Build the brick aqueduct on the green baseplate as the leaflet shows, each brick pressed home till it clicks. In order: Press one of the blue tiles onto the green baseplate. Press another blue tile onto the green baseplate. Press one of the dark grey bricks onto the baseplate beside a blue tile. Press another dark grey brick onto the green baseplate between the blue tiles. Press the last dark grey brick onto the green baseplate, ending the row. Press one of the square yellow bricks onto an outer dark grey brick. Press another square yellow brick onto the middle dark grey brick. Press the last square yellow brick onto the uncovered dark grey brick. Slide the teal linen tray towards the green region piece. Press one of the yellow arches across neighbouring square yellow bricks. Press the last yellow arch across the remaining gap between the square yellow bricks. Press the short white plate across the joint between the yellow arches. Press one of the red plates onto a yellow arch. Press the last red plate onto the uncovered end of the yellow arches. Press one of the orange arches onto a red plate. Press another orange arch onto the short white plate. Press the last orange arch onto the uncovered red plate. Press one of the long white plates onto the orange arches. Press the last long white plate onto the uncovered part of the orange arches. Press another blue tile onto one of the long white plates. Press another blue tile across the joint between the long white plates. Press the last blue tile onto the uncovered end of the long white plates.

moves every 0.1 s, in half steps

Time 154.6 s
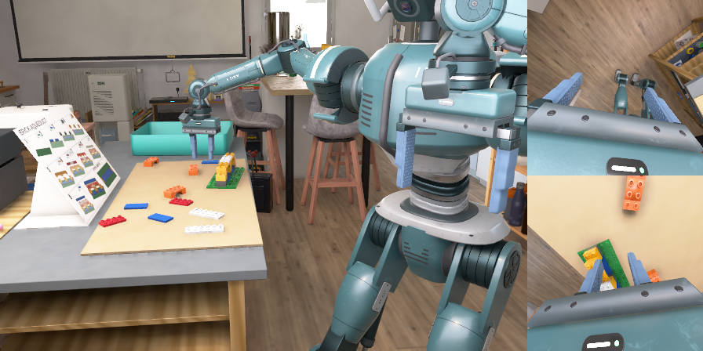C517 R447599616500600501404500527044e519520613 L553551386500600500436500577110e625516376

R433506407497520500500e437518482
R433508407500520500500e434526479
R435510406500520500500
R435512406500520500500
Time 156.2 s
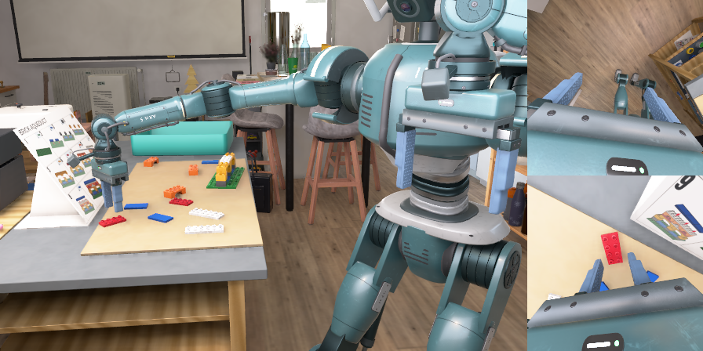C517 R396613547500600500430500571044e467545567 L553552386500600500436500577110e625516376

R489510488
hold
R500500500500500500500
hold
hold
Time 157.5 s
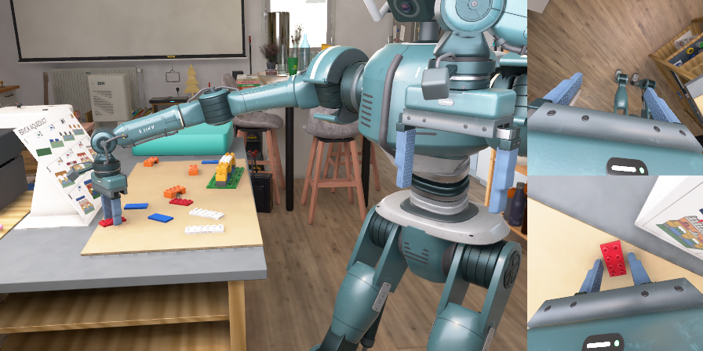C517 R395620546500600500432500573044e466548562 L553551386500600500436499577110e625516376

R500500500500500500460
R500500500500500500460
R500500500500500500462
hold
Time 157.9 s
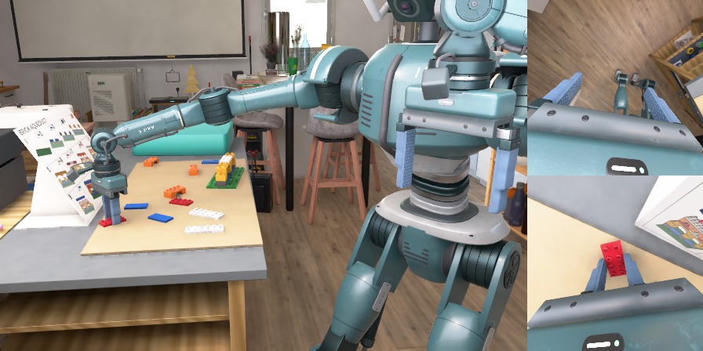C517 R395620546500600500432500573031e466548562 L553551386500600500436499577110e625516376

R501498502
R506488508500498500500
R514476519500496500500
R534466542500488500500
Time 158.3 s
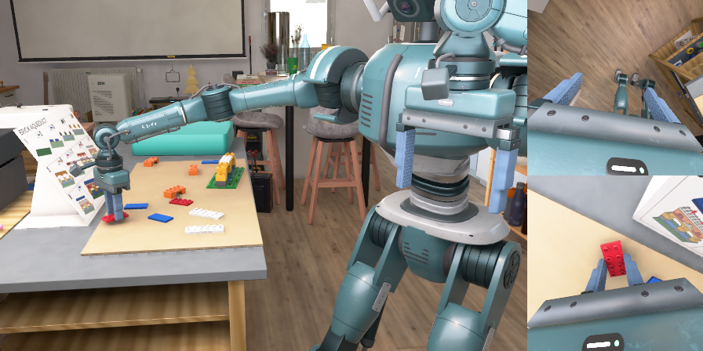C517 R397617548500600500430500571031e468547566 L553552386500600500436499577110e625516376

R552464563500482500500
R563464578500480500500
R567466583500478500500
R568468584500478500500
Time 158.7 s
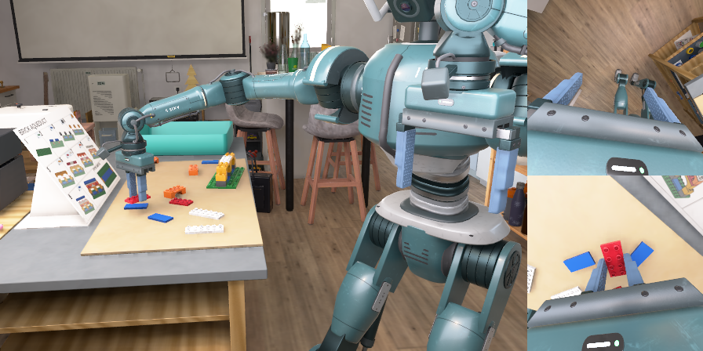C517 R411610564499600501420499560031e478539587 L553551386500600501436499577110e625516376

R569470583499478498500
R569472583499478498500
R568474584500478500500
R569474586502478499500
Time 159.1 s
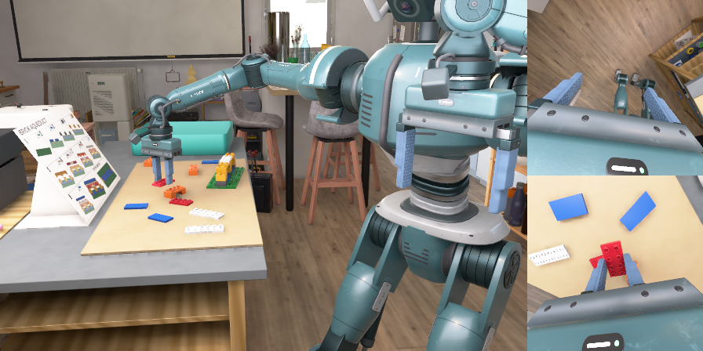C517 R426605582499600500412499547031e493529601 L553551386500600500436499577110e625516376

R568474584502478499500e575460544
R569478586500476500500e577468540
R568480584500478500500e577468533
R569482586502478499500e575472527
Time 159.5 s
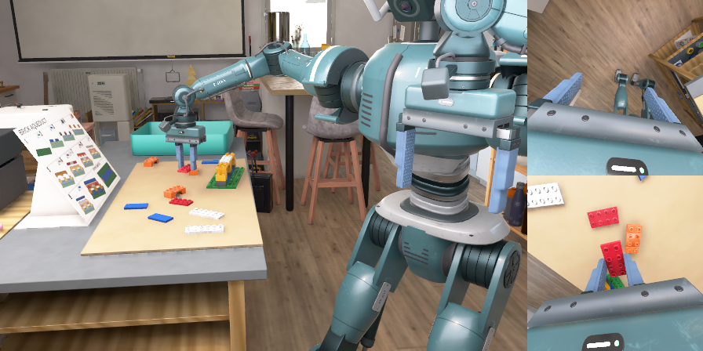C517 R441600599499600500405499532031e509521609 L553552386500600500436500577110e625516376

R569486586502478499500
R570490587500478500500
R569494586500478500500
R562500576502480499500e557492510
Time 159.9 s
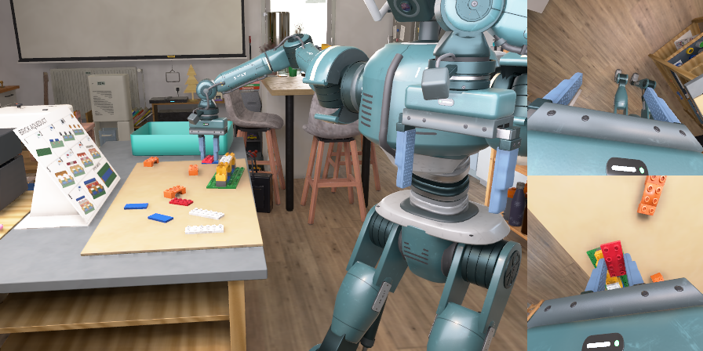C517 R456599617500600500401500516031e524516613 L553551386500600500436499577110e625516376

R549508563502484499500e543502508
R535512544500488500500
R522514529500492500500
R511510514
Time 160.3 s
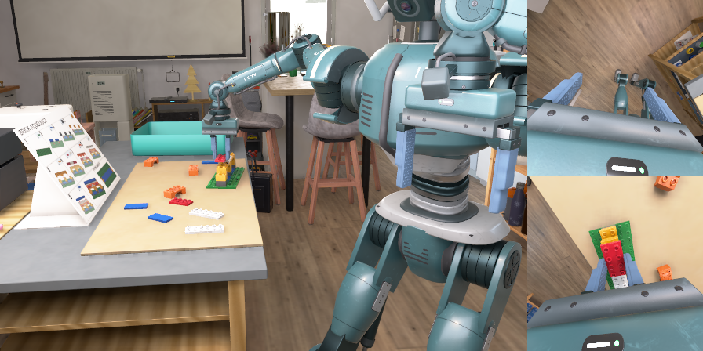C517 R463601625500600500400500508031e531517614 L553551386500600500436499577110e625516376

R504504505
hold
hold
R500508497
R500516497
